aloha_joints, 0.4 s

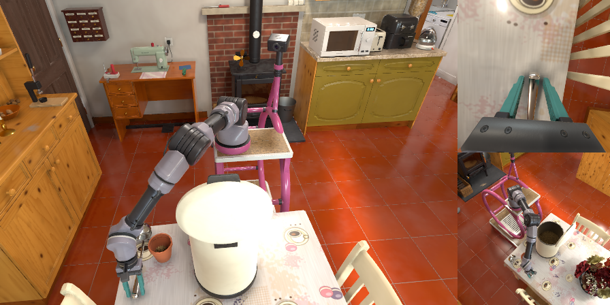R joints 21 73 -29 73 51 46 85, 828 -511 787, 25 2 -97, 6 -100 0, 40. Camera 1368 -192 1793, -80 5 -59, 8 100 -2
[0.371, 1.280, -0.505, 1.280, 0.896, 0.811, 1.488, 0.50]

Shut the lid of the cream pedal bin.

[0.351, 1.186, -0.522, 1.350, 0.861, 0.834, 1.471, 0.75]
